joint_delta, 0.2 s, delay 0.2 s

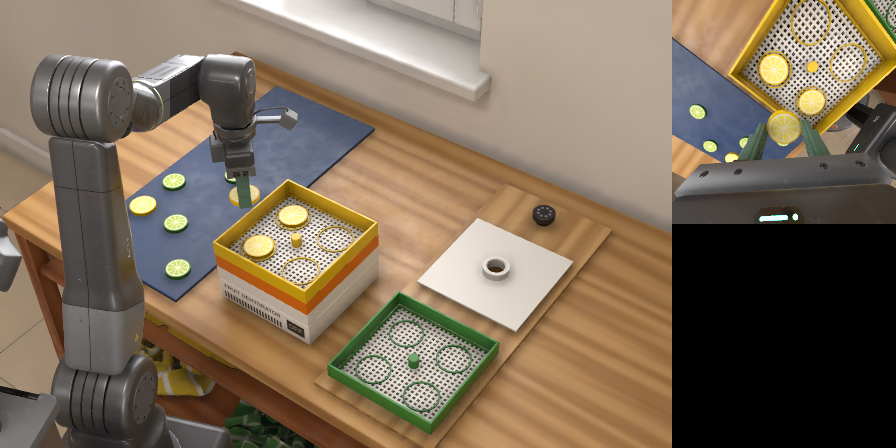R joints -3 24 88 0 68 68, 509 -44 194, 0 0 -100, -91 -41 0, 48. Torso joints 469. Base. Camera -714 -621 1352, 69 24 -68, 28 -96 -4

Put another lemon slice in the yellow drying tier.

R624531457496512378498 B500500500
